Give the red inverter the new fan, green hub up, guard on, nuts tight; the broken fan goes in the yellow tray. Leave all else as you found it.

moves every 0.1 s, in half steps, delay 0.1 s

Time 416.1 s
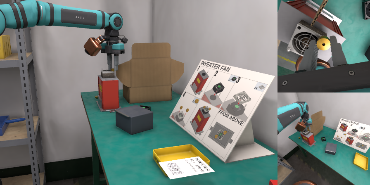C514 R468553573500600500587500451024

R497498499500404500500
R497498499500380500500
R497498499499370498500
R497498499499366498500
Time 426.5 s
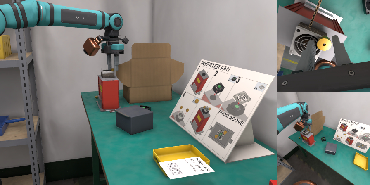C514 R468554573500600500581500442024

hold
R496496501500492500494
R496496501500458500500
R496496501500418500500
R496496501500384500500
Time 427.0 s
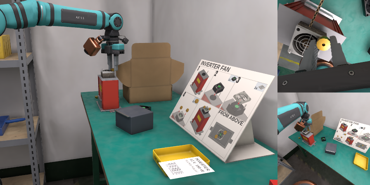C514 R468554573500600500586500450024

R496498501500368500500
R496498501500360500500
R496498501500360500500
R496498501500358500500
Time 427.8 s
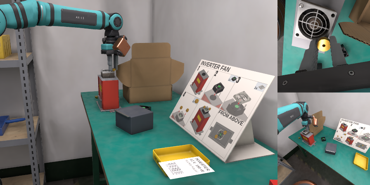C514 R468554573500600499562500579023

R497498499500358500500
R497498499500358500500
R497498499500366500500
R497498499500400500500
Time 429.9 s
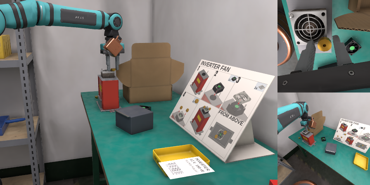C514 R468553573500600500593500537034

R497498499500640500500
R497498499500632500500
R497498499500598500500
hold
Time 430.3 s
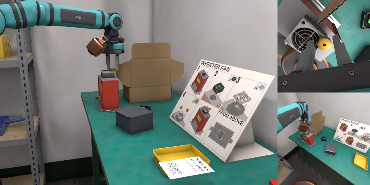C514 R468554573501600500593499464034

hold
hold
hold
hold
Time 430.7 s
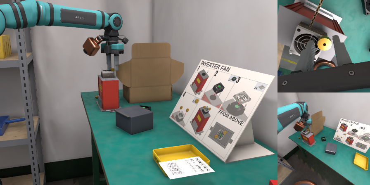C514 R468554573501600499582499443034

R499496498500502500485
hold
hold
hold
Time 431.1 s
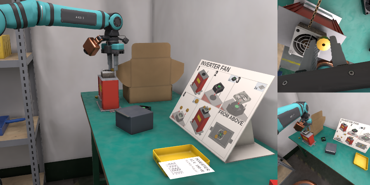C514 R468554573500600499581499442024

R496496501502492499495
R496496501500458500500
R496496501500416500500
R496496501500384500500
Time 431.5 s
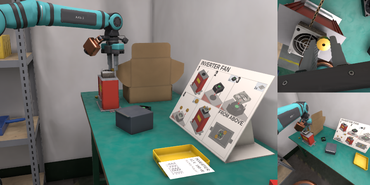C514 R468554573501600500586499450024

R496496499500368500500
R496496499500362500500
R496496499500360500500
R496498499500358500500
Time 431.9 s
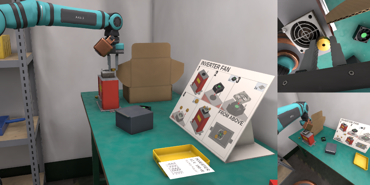C514 R468554573501600500599499515023

R496498499500358500500
R496498499498358501500
R496498499498360501500
R496498499498360501500
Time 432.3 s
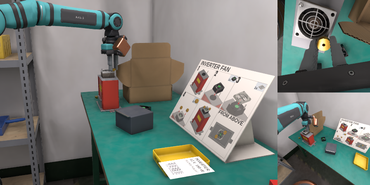C514 R469553573501600500569499572023

R496498499500358500500
R496498499500358500500
R496498499500366500500
R496498499500400500500
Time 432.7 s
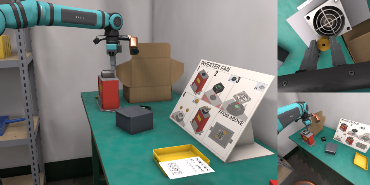C514 R469553573501600500492500600023

hold
hold
R496498499500490500500
hold
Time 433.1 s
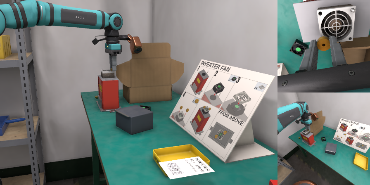C514 R469553573501600500460500592023

hold
hold
R497498499
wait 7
R497498499500506500511
R497498499500542500500
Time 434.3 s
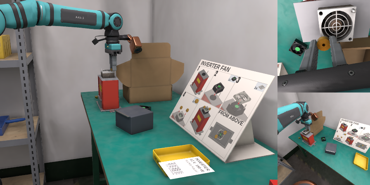C514 R469553573501600500459500591023

R496498499500582500500
R497498499500616500500
R497498499500632500500
R497498499500636500500
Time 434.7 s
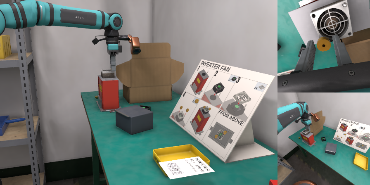C514 R468554573501600500490500599034

R498498501500638500500
R498496501500640500500
R500496500500640500500
R499498498500640500500
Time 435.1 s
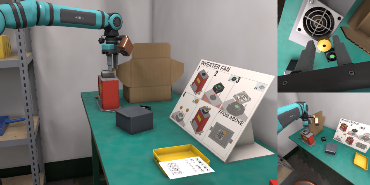C514 R468554573501600500559499581034

R499498498501640502500
R499498498501640502500
R499498498501640502500
R499498498500640500500
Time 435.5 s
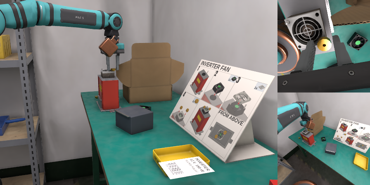C514 R468553573501600500598499519034

R497498499500632500500
R497496499500598500500
R497496499500558500500
hold
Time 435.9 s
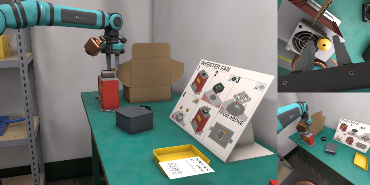C514 R468554573501600500587499451034

R499498498
hold
hold
R497498499500500500485
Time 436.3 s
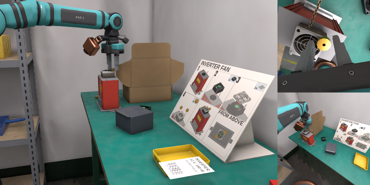C514 R468553573500600500581499442034

hold
hold
hold
R497498499500492500500
R497498499500458500494
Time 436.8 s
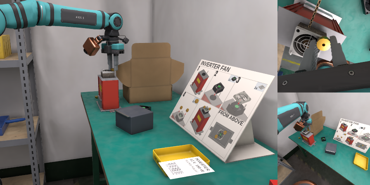C514 R468553573500600500581499441024

R497498499500418500500
R497498499500384500500
R497498499500368500500
R497498499500362500500
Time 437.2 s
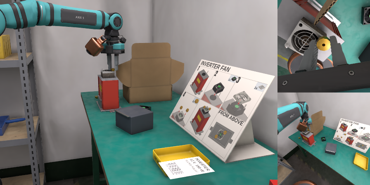C514 R468553573501600500595499470024

R497498499500360500500
R497498499500358500500
R497498499500358500500
R497498499498358501500
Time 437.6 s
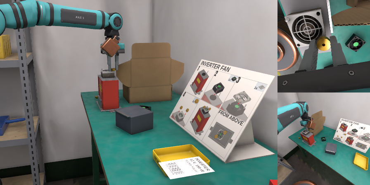C514 R469553573501600500591499542024

R496498499498358501500
R496498499500360500500
R496498499500360500500
R497498499500360500500
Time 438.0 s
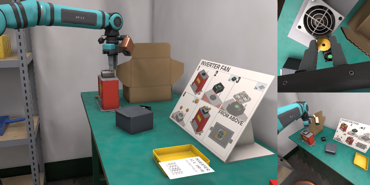C514 R469553573500600500537500593024

R497498499500366500500
R499498498500400500500
hold
R498498501500474500500
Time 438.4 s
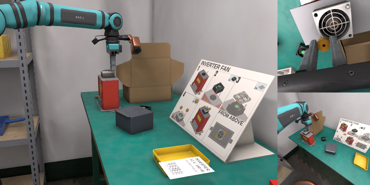C514 R468553573500600500469500595023

hold
hold
hold
R498498501500542500511
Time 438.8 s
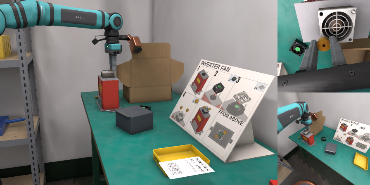C514 R468553573500600500458500591023

R500498500500584500500
R499498498502620499500
R499496498502634499500
R497496499500638500500
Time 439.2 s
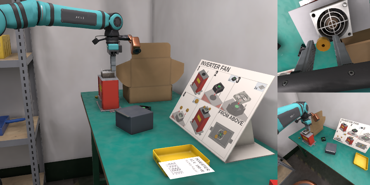C514 R468554573500600500489500599034

R497498499500640500500
R497498499500640500500
R497498499500640500500
R497498499500640500500
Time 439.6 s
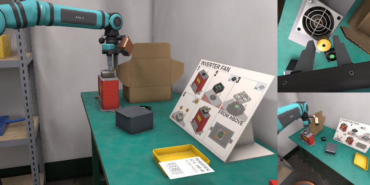C514 R468554573500600500559500581034

R499498498500640500500
R500498500500640500500
R499498498500640500500
R497498499501640502500
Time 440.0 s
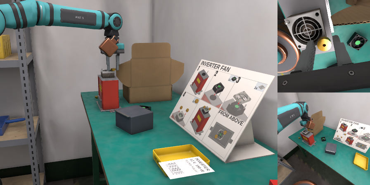C514 R468553573501600500598499519034

R497498499501632502500
R499498498500598500500
R499496498500558500500
hold
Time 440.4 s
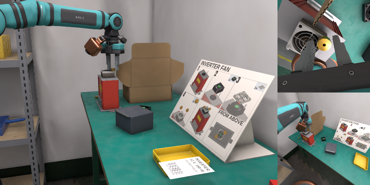C514 R468554573500600500587500451034

hold
hold
hold
R497498499500500500485
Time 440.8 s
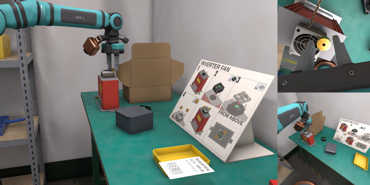C514 R468553573500600500581500442034

hold
hold
hold
R498498501500492500500
R498498501500458500494
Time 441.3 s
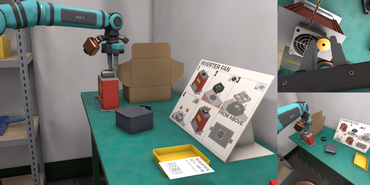C514 R468553573500600500581500442024

R498498501500418500500
R498498501500384500500
R498498501500368500500
R498498501500362500500
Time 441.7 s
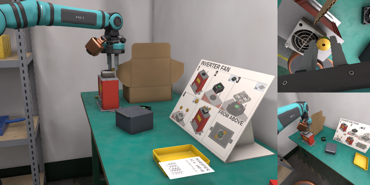C514 R468553573500600500596500471024

R498498501500360500500
R498498501500358500500
R498498501500358500500
R496498499500358500500
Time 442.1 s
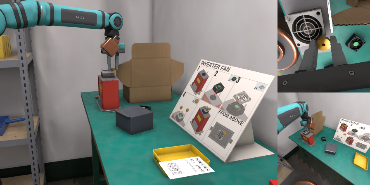C514 R469553573500600500591500542024

R496498499500358500500
R496498499500358500500
R496498499500360500500
R496498499500360500500
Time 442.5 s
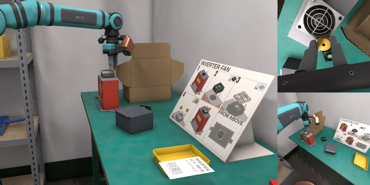C514 R469553573500600500537500593024

R496498499500366500500
R496498499500400500500
R497498499501440502500
hold
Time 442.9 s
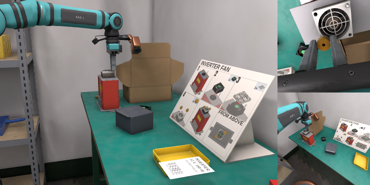C514 R468553573501600500469501595024

hold
hold
hold
R498498501500540500510
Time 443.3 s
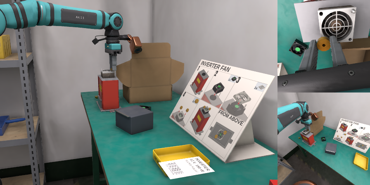C514 R468553573500600500458500591024

R498498501500582500500
R497498499499618498500
R497498499499634498500
R497498499499638498500
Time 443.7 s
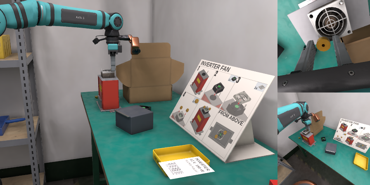C514 R468553573500600500498500600034

R497498499502640499500
R499498498502640499500
R499498498500640500500
R499498498500640500500
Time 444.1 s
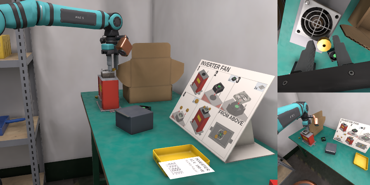C514 R468553573501600500566499575034

R500498500500640500500
R497498499500640500500
R497496499500640500500
R497498499501640502500
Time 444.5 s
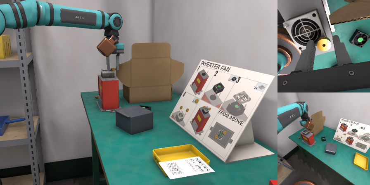C514 R468553573501600500600499510034

R499498498501632502500
R499498498501598502500
R499498498500558500500
hold
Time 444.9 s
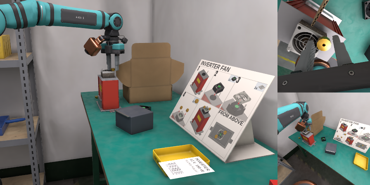C514 R468554573500600500585500447034

hold
hold
hold
R497496499500500500485
hold
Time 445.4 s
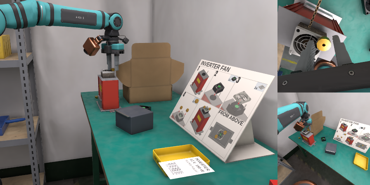C514 R468554573500600500581500442034

hold
hold
R498498501500492500500
R498498501500458500494
